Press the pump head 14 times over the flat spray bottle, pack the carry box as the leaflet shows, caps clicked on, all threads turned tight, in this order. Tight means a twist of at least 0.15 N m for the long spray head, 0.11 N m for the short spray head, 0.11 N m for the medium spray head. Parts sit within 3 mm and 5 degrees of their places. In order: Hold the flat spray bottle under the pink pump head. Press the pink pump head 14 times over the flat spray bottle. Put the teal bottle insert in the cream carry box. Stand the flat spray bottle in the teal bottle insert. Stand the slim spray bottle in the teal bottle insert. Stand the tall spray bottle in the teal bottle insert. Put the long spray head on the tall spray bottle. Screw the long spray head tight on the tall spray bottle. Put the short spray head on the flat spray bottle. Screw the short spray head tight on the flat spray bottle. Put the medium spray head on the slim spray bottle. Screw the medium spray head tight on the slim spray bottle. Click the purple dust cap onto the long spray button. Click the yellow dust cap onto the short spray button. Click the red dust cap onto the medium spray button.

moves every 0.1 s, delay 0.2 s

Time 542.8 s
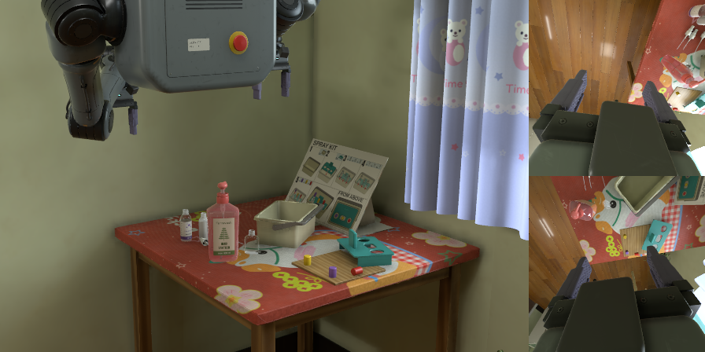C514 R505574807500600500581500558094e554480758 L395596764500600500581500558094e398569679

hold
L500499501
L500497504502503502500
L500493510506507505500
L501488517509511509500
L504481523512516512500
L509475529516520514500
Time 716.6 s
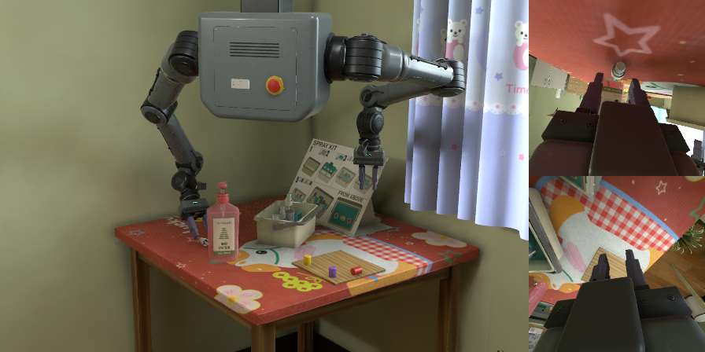C514 R583651826500600500598500479030e630556776 L450695831536567435587500549044e417587833

hold
hold
L500500501500499500460
L501500500500499500460
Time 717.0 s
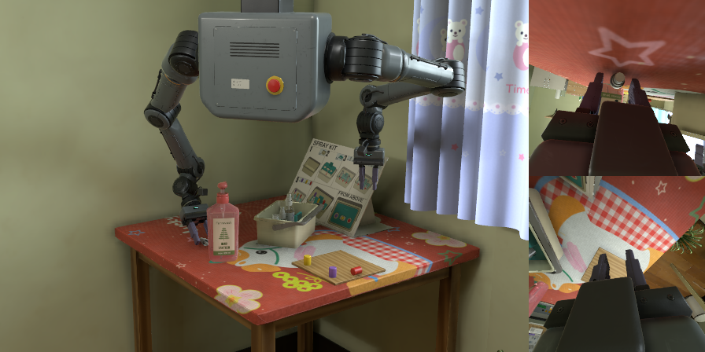C514 R583651826500600500598500479030e630556776 L450697830536567435587500549044e418588833

L500500500500500500460
L500500500500500500462
L500500500
hold
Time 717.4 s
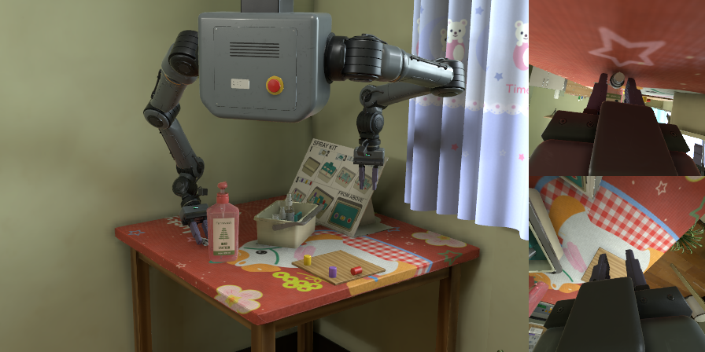C514 R583651826500600500598500479030e630556776 L450698830537567435587500550023e418588832

hold
hold
hold
hold
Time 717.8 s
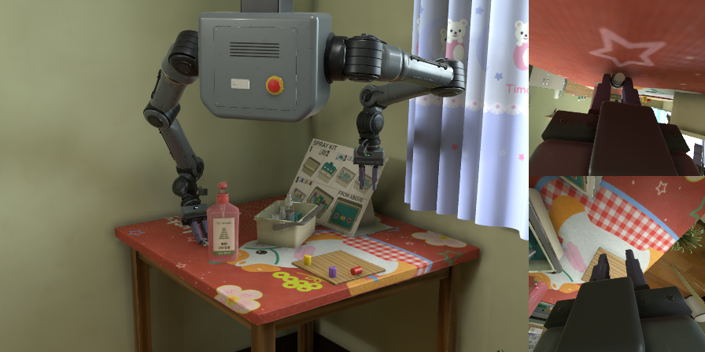C514 R583651826500600500598500479030e630556776 L450698830537567435587500550022e418588832

hold
hold
hold
hold
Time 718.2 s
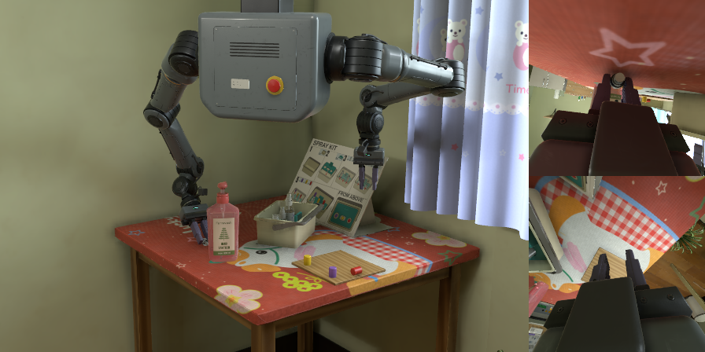C514 R583651826500600500598500479030e630556776 L450698830537567435587500550022e418588832

hold
hold
L501484500
L502467500501501500500
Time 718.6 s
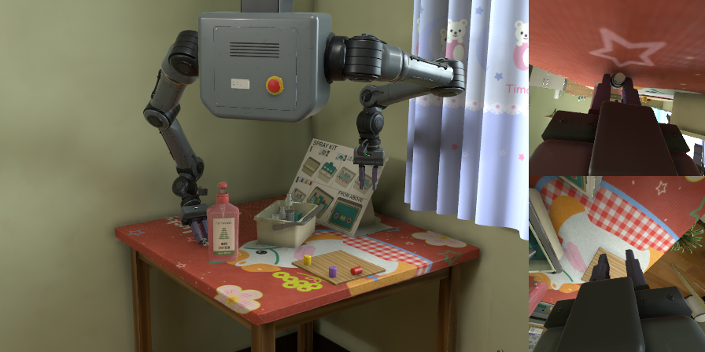C514 R583651826500600500598500479030e630556776 L450698830537567435587500550022e418588832

L502457502505501499500
L508454501507501497500e456466492
L513453501510502496500e461465490
L517453502512503496500e466467487
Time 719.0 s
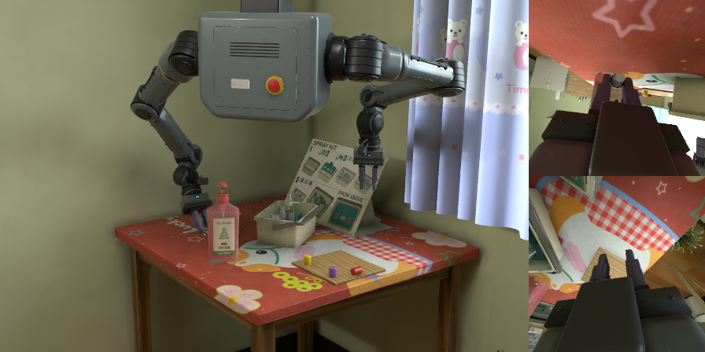C514 R583651826500600500598500479030e630556776 L452683830536570439587497549022e400575830

L518453501514503496500
L519456501515503496500
L520464502515504496500
L521473502516505497500
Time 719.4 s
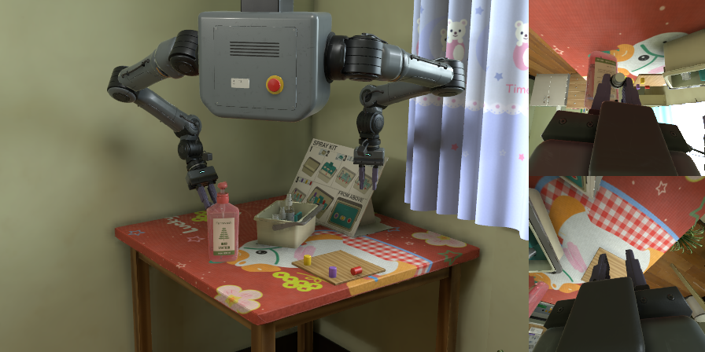C514 R583651826500600500598500479030e630556776 L459662831538579452589483543022e386562824

L522483502517505498500
L522490502517505498500
L520496503517505498500
L520499503517505499500
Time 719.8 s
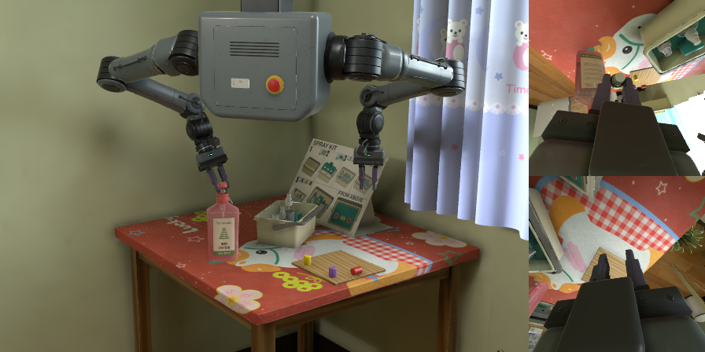C514 R583651826500600500598500479030e630556776 L467652832538587468590472532022e383558822

L520500502517505499500
L521501503517505500500
L521501503517506501500
L521500503517506501500
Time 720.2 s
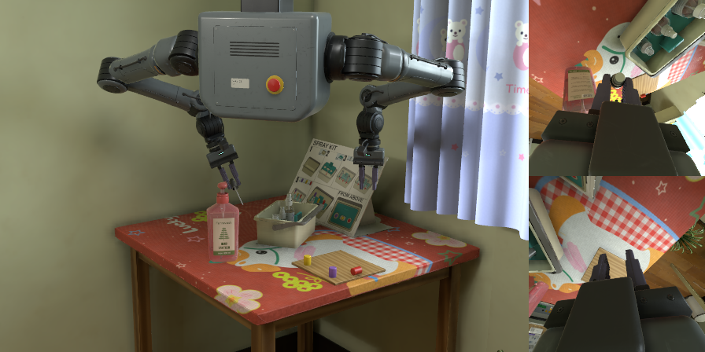C514 R583651826500600500598500479030e630556776 L477651833538592491592463514022e384560822

L520500503517505502500e512511509
L519500503517505503500
L520499503518505503500
L520499502517505504500
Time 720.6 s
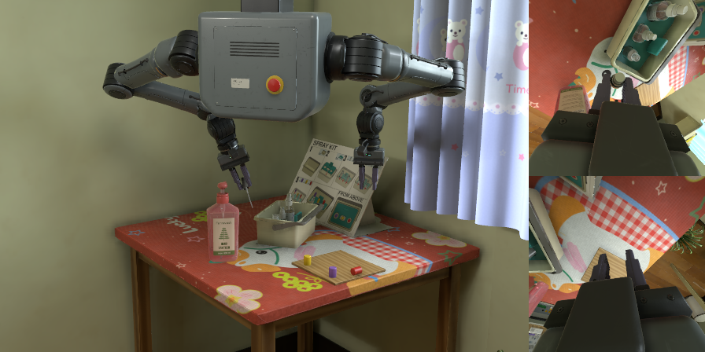C514 R583651826500600500598500479030e630556776 L485652834536593509593464499022e388564825

L520499502517505505500
L520499503517505505500
L520499503516505505500
L520499503516505505500
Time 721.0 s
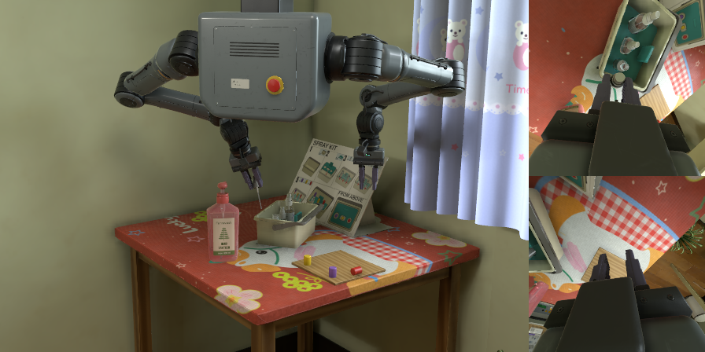C514 R583651826500600500598500479030e630556776 L494651836532590531595472483022e396572829

L520499502516505506500e529508514
L519499502516504507500e538501523
L516502502513503506500e541493526
L511507502509502505500e537492522
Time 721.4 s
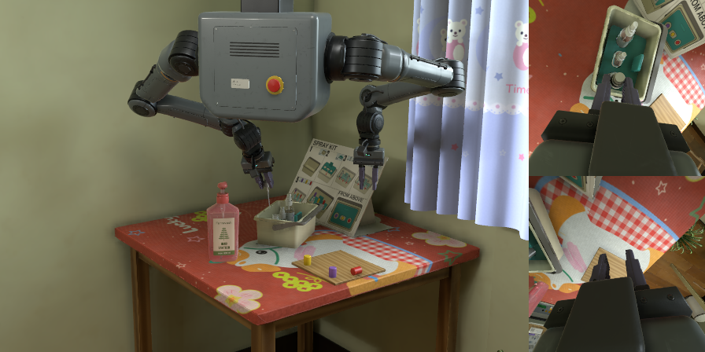C514 R583651826500600500598500479030e630556776 L503651837528582550594486470022e407579833

L507507501506502503500e528493515
L504505501504501502500
L501503500
hold
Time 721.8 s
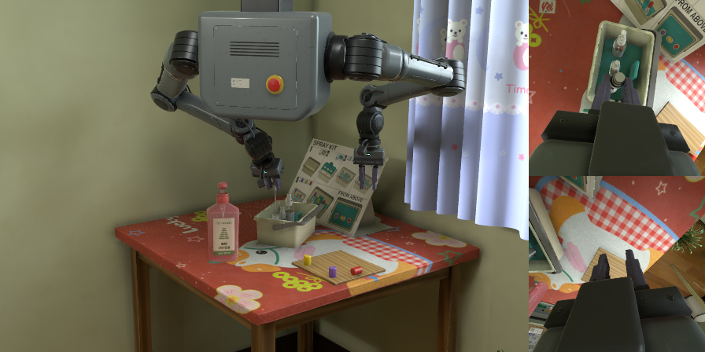C514 R583651826500600500598500479030e630556776 L509653838524575562594499465022e425576843

hold
hold
hold
hold
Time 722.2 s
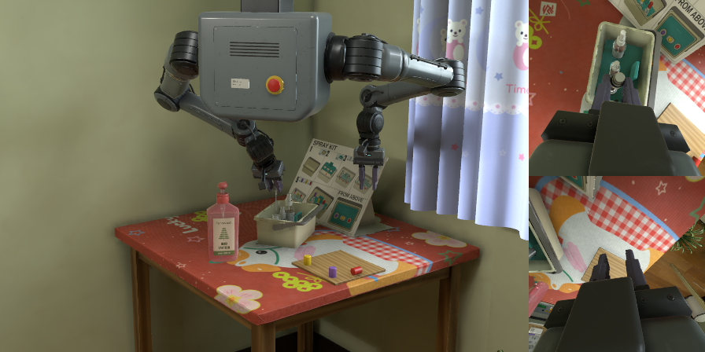C514 R583651826500600500598500479030e630556776 L509654838523575562594500465022e425576843

hold
hold
hold
hold
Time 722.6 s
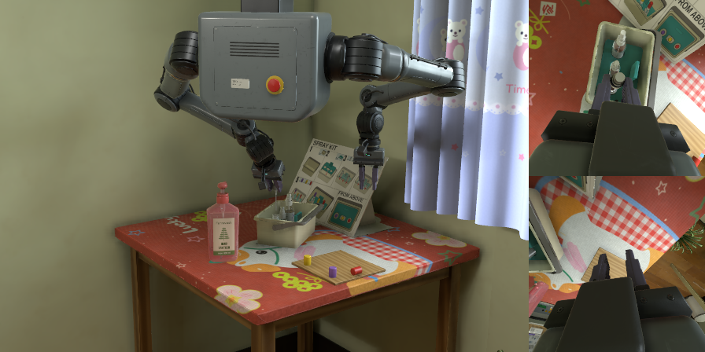C514 R583651826500600500598500479030e630556776 L509654838523575562594500465022e425576843

hold
hold
hold
hold
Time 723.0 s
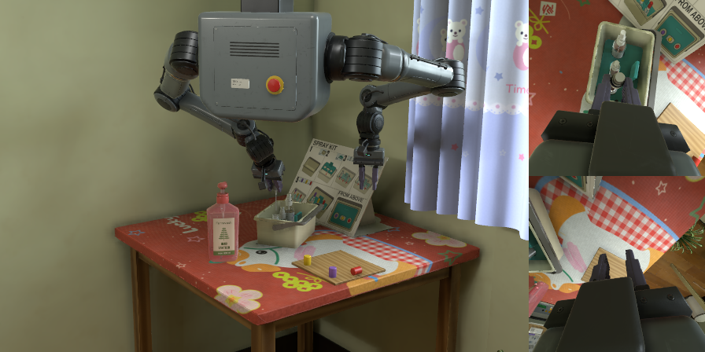C514 R583651826500600500598500479030e630556776 L509654838523575562594500465022e425576843

hold
hold
hold
hold
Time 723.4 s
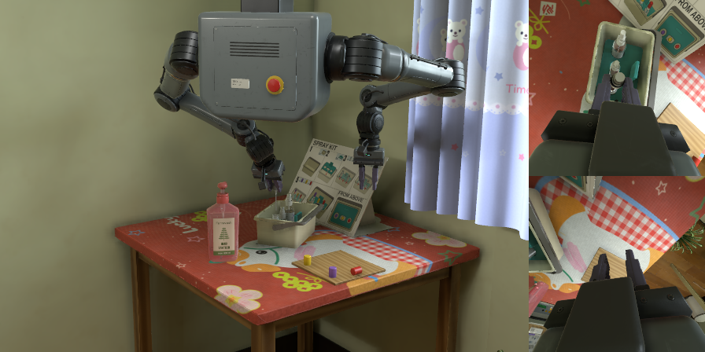C514 R583651826500600500598500479030e630556776 L509654838523575562594500465022e425576843

hold
hold
L501515499
L501531499
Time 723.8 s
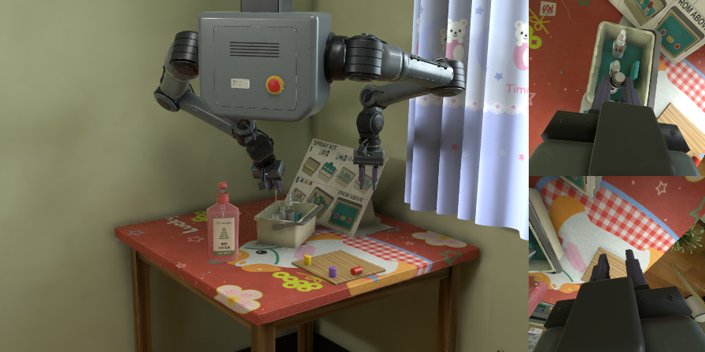C514 R583651826500600500598500479030e630556776 L509654838523575562594500465022e425576843

L501535501
L499533500500500499500
L498525498499500497500
L499515499497500495500e523487506
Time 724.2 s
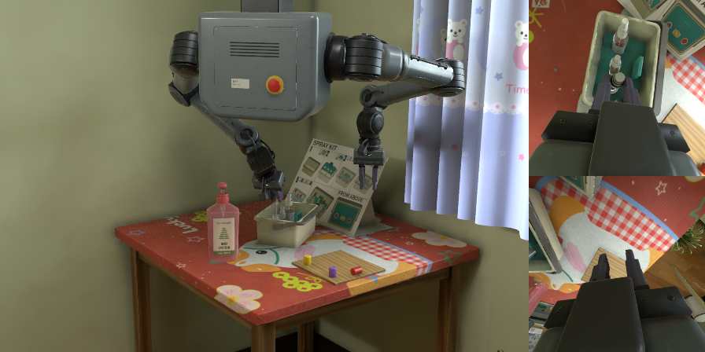C514 R583651826500600500598500479030e630556776 L509666838524574563594500465022e442571849

L499512500496500493500e505495502
L499510500497500493500e489508497
L498510500498500495500e479518492
L499507502499501496510e479519490
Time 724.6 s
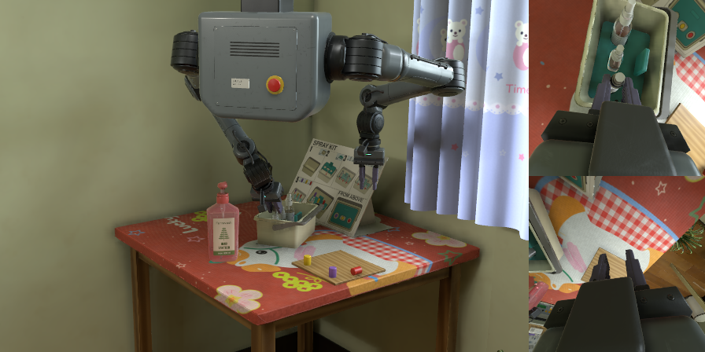C514 R583651826500600500598500479030e630556776 L509673837529574560593492465022e447568850

L499503502500501498504e490510494
L500500501e498504498
L502500499e499504498
L502501498e497505497
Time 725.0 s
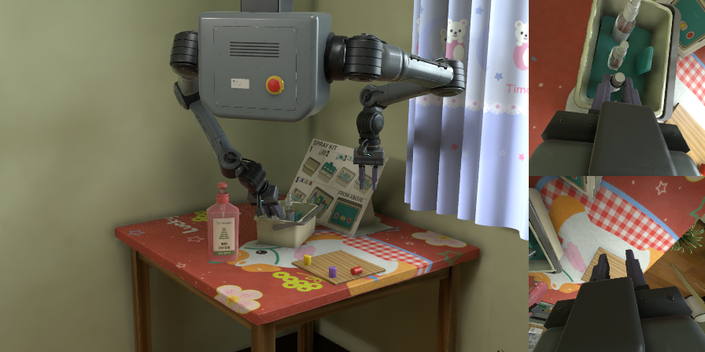C514 R583651826500600500598500479030e630556776 L508675838533574559593486465022e439575847

L502500499e497505497
L502500500501500503500e497507496
L500500500504500510500e498511494
L501501499502500512510
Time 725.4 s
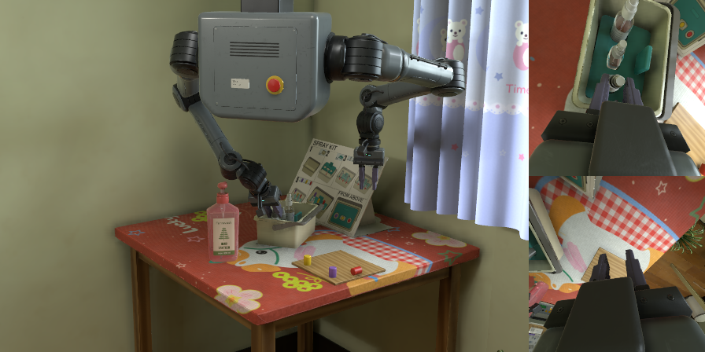C514 R583651826500600500598500479030e630556776 L509676837533574559593487465026e438577845

L502500498495500509500
L500499500490500506500e454524471
L498498502489500505500
L501497503489500504500e473526467
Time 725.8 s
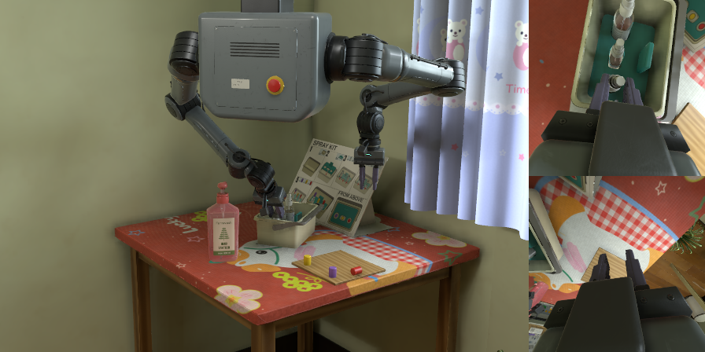C514 R583651826500600500598500479030e630556776 L510676837521579557594500465026e425587836

L501498502489500504500
L500497503488500504500e498529468
L499498502487500505500
L499498503487500506500e524528476
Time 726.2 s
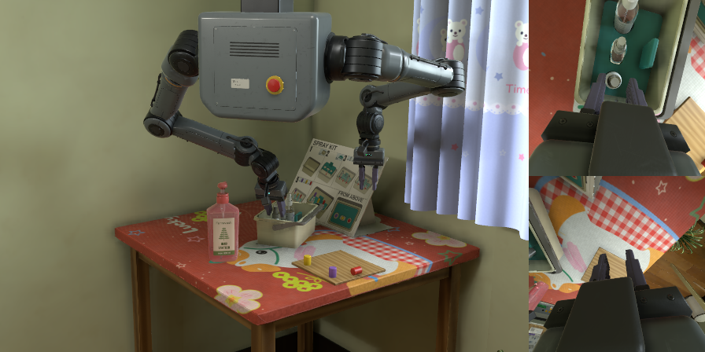C514 R583651826500600500598500479030e630556776 L509675837516589542594500465036e418599822

L500500501485500506500e533519490
L502500500485500506500e534496520
L502499501485500506500e529474545
L500498503487500506500e523470543
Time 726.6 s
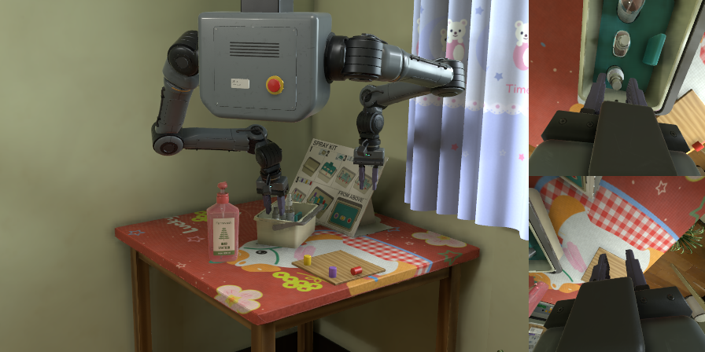C514 R583651826500600500598500479030e630556776 L509675837510596525594499465036e426607815

L499498502489500505500e518475531
L501498500492500503500e513482520
L500499501495500502500
Le505493507
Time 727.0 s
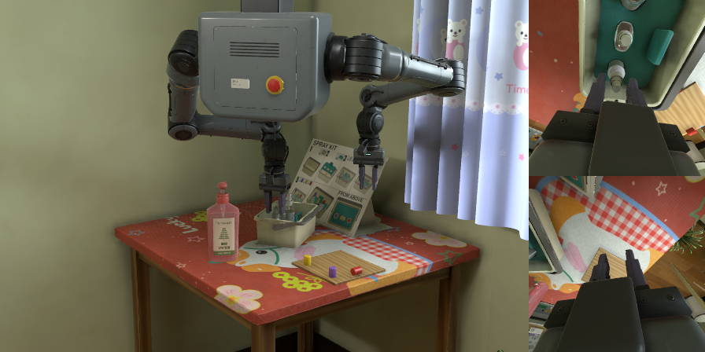C514 R583651826500600500598500479030e630556776 L509674837502600504594500465036e436595833

L500500500499500501500e503493507
hold
hold
hold
